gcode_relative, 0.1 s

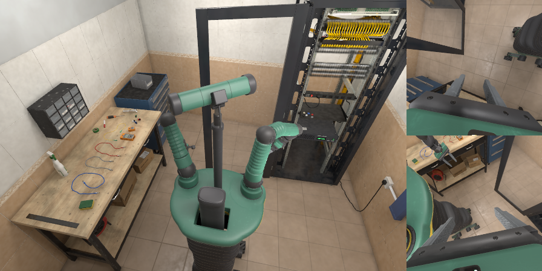R 355 -271 1341, 14 53 -84, 96 -29 -3, 110. L 404 319 1096, 34 1 -94, -94 0 -34, 52. Base. Camera -773 -152 2442, 72 20 -67, 22 -97 -5

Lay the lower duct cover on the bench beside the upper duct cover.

M100 (base) 14.1 -22.6 0.0
